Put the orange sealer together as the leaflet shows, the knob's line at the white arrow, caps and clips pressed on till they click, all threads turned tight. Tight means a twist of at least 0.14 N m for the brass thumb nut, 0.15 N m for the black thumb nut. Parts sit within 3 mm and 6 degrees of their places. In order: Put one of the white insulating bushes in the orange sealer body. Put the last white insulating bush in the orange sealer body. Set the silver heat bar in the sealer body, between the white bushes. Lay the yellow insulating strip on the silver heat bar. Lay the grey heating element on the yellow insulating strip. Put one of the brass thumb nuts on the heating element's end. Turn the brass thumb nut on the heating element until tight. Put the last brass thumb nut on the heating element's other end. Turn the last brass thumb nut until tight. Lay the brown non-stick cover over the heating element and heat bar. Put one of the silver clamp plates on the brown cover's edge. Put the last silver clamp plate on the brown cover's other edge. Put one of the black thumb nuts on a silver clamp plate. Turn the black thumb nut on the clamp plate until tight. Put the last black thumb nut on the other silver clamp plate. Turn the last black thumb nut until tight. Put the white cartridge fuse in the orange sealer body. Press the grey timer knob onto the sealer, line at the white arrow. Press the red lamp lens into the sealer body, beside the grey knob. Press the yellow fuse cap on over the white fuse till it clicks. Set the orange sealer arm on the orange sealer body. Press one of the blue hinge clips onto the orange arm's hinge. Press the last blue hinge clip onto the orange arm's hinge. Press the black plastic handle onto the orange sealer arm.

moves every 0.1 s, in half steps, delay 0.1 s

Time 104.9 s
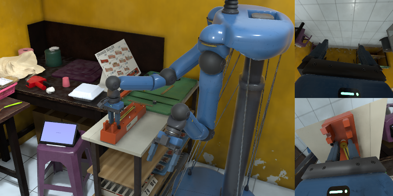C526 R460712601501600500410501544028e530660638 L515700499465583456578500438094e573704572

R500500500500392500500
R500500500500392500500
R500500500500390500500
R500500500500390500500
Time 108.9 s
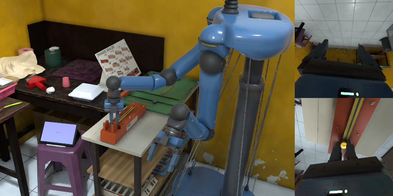C526 R460713600500600500600500495019e530661638 L515700499465583456578500438094e573704572

R500500500500604500500
R499500502500604500500
R499500502500606500500
R499500502500606500500
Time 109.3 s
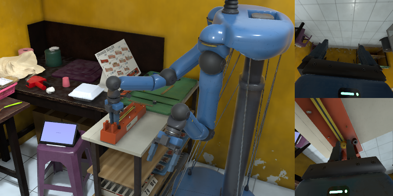C526 R460713600500600500565500424019e530660638 L515700499465583456578500438094e573704572

R499500502500606500500
R499500502500606500500
R499500502500606500500
R499500502500606500500
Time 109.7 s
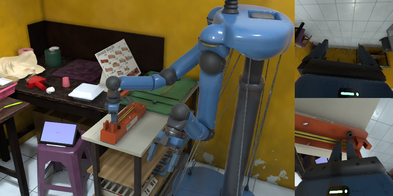C526 R460713600500600500490500401019e530660638 L515700499465583456578500438094e573704572

R499500502500606500500
R499500502500606500500
R499500502500602500500
R499500502500586500500
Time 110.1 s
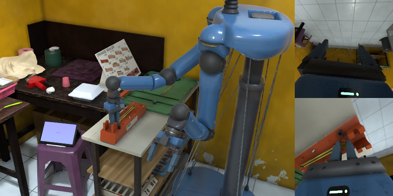C526 R460713600501600500421501439019e530660638 L515700499465583456578500438094e573704572

R499500502500564500500
R500500500502536501500
R500500500502514501500
hold
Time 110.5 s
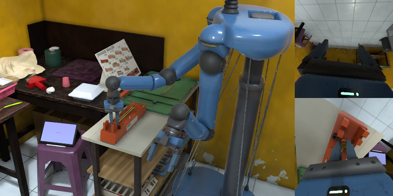C526 R460713601501600500402501482020e530660638 L515700499465583456578500438094e573704572

hold
R500500500500502500510
R500500500500502500508
hold
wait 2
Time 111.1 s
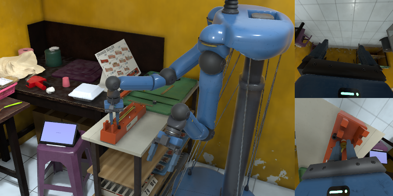C526 R460713601501600501401501483020e530660638 L515700499465583456578500438094e573704572

hold
hold
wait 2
R499476504
R496454511500498500500
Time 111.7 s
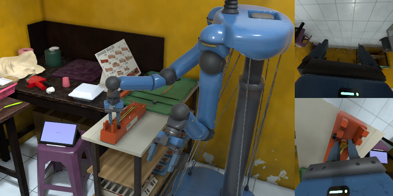C526 R460713601501600501401501484028e530660638 L515700499465583456578500438094e573704572

R485450541500494500500
R473456571500490500500
R465466590500488500500
R465480598500488500500
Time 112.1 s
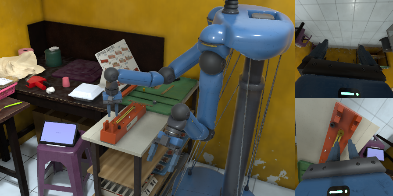C526 R456703609500600500402500479028e527659642 L515700499465583456578500438094e573704572

R469488603500488500500
R473492605500488500506
R475496603500488500500
R479498605501488498500
